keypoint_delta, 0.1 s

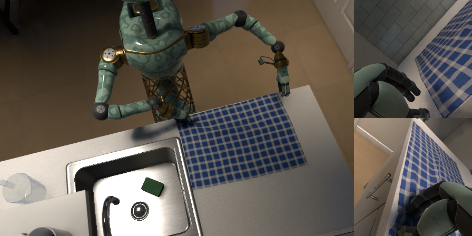R -123 1260 558, 0 100 0, 99 0 -17, 23, tips 13 22 104, 18 59 104, 4 58 104. L 337 1237 664, 8 93 -37, -20 38 91, 22, tips 13 -22 104, 17 -56 105, 3 -57 105. Camera 2182, -10 91 41, 99 11 0

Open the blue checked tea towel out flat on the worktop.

R498502500464499506535500494t500478499i500510501m501520499 L506477506497503510501496492t500505500i500495500m500495500
